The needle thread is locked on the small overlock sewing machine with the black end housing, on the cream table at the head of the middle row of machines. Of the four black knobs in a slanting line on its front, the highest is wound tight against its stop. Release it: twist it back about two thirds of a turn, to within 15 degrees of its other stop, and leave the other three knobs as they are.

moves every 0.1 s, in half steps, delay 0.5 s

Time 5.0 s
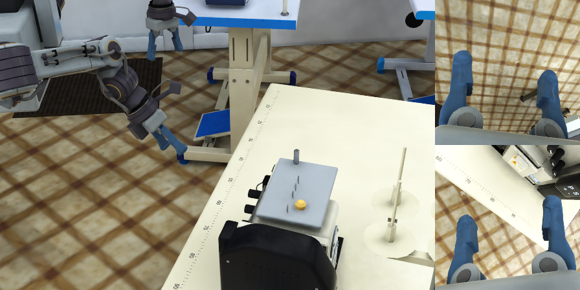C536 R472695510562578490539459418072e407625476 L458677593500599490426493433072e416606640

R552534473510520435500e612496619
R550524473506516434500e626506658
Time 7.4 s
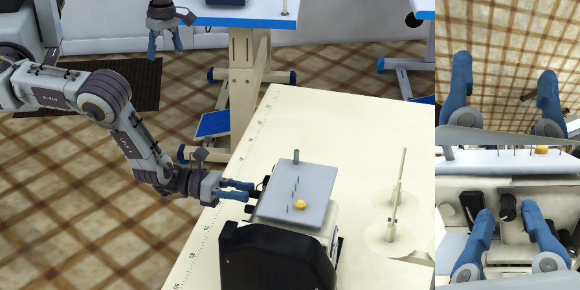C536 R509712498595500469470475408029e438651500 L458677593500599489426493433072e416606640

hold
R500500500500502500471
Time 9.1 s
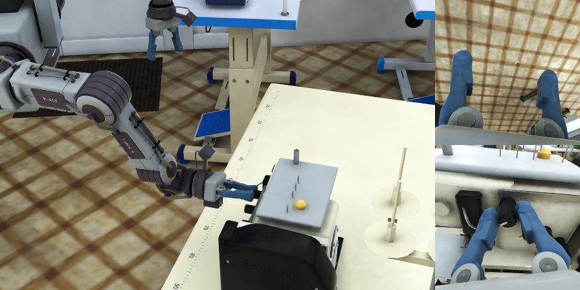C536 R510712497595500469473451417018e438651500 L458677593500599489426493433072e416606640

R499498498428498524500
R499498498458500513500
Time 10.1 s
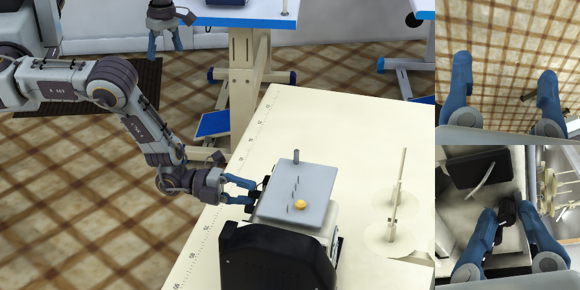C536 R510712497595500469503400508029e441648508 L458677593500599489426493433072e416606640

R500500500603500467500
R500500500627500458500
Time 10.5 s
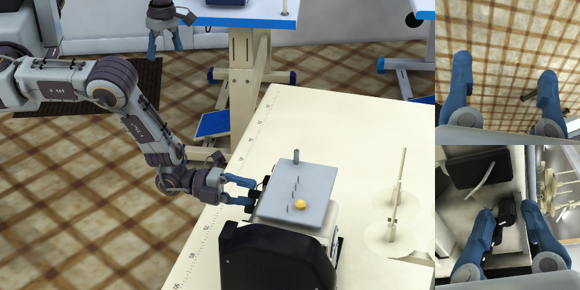C536 R510712497595500469502400506029e441648508 L458677593500599489426493433072e416606640

R500500500627500458500e490514474
R500498500608498465500
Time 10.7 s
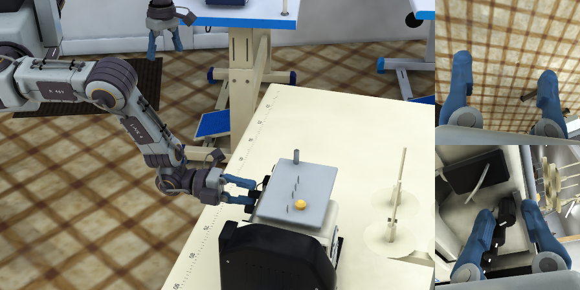C536 R510712497595500469495402483029e440649506 L458677593500599489426493433072e416606641

R500498500576498474500
R500500500544498486500
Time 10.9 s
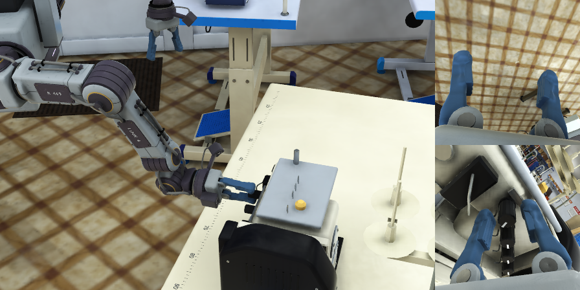C536 R510712497595500469483416449029e439649503 L458677593500599489426493433072e416606641

hold
R500500500506500498500
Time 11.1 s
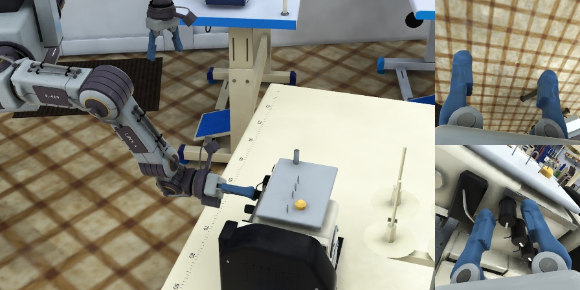C536 R510712497595500468474443422029e438651501 L458677593500599489426493433072e416606641

R500500500502500499471
hold
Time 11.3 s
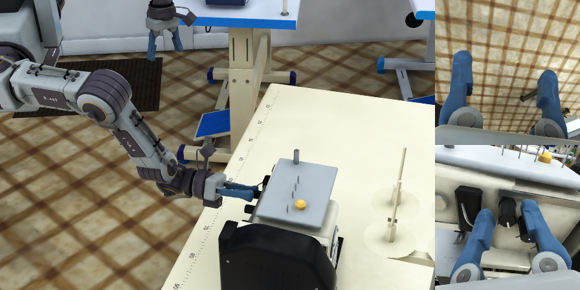C536 R510712497595500469471467410029e438651499 L458677593500599489426493433072e416606641

hold
hold
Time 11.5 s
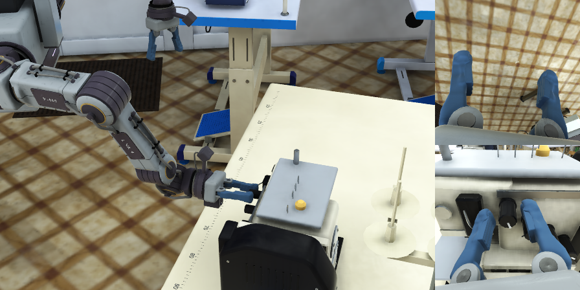C536 R510712497595500469470475408029e438652499 L458677593500599489426493433072e416606640

hold
hold
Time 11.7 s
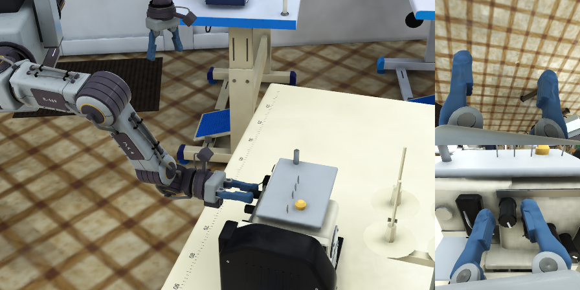C536 R510712497595500469470476408029e438652499 L458677593500599489426493433072e416606640

hold
hold
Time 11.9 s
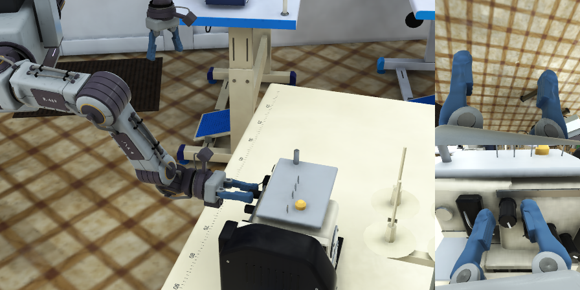C536 R510712497595500469470476408023e438652499 L458677593500599489426493433072e416606640

R500500500475500507500
R500500500435500522500
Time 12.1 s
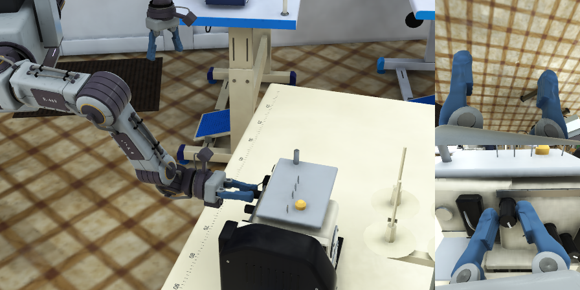C536 R510712497595500469470476408019e438652499 L458677593500599489426493433072e416606640

R500500500395500534500
R500500500370500541500
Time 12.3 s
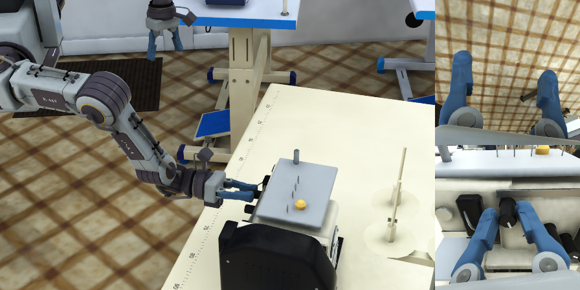C536 R510712497595500469470476408018e438652499 L458677593500599489426493433072e416606640

R500500500361500545500
R500500500357500546500
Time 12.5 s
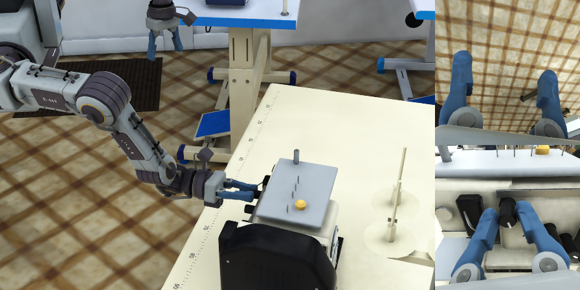C536 R510712497595500469470474408018e438652499 L458677593500599489426493433072e416606640

R499500498370500541500e512494538
R499500498395500534500
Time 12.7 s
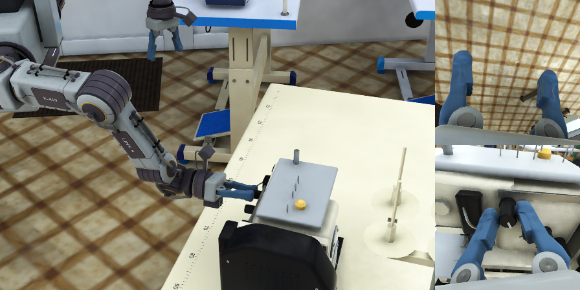C536 R510712497595500469473451417018e438650500 L458677593500599489426493433072e416606640

R499498498427500522500
R499498498458500513500
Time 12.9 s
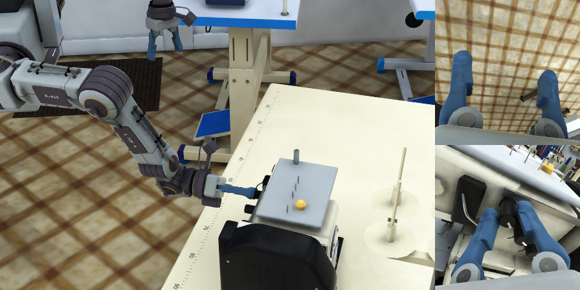C536 R510712498595500469481421441018e439649503 L458677593500599490426493433072e416606640

R499498498479500506511
hold
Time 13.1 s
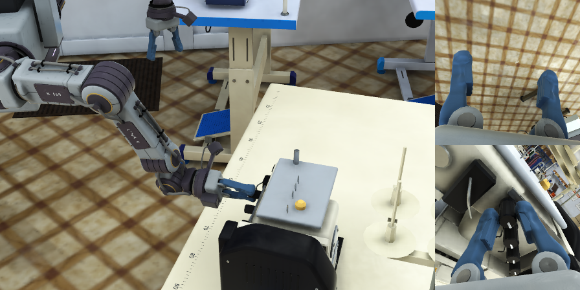C536 R510712498595500469492404475018e440649505 L458677593500599490426493433072e416606640

hold
hold
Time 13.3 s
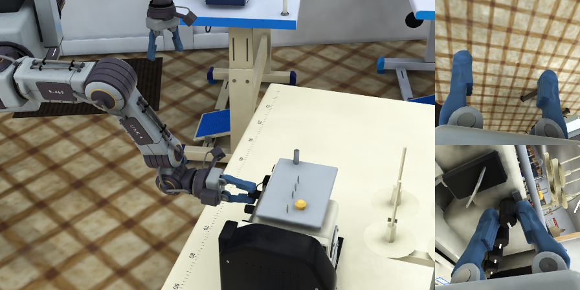C536 R510712498595501469500400498018e441649508 L458677593500599490426493433072e416606640

hold
hold
